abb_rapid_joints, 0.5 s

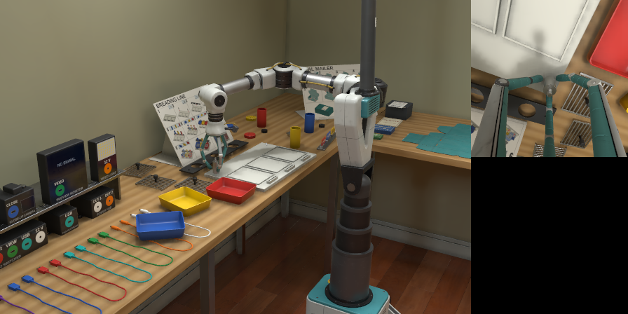R joints 99 2 -102 65 -80 81 161, 561 144 897, 0 0 -100, 16 99 0, 33, tips 0 -23 199, 20 11 199, -21 11 200. Torso joints 318. Base. Camera -685 2014 1794, 49 -80 -35, -85 -53 0
MoveAbsJ [99.3,1.7,-102.5,65.2,-79.7,81.4,161.0], vmax, fine, tool0;
g_MoveTo 33.4;
Set_thumb [0.0,-22.9,199.4];
Set_index [20.0,11.2,199.4];
Set_middle [-20.5,11.3,199.6];
Set_torso [317.5];
Set_base [0.0,0.0,0.0];

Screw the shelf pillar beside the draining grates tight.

MoveAbsJ [98.0,1.7,-100.1,64.7,-81.7,83.0,104.6], vmax, fine, tool0;
g_MoveTo 33.9;
Set_thumb [0.0,-22.9,199.5];
Set_index [19.8,11.0,199.3];
Set_middle [-20.6,11.4,199.5];
Set_base [0.0,-0.2,0.0];
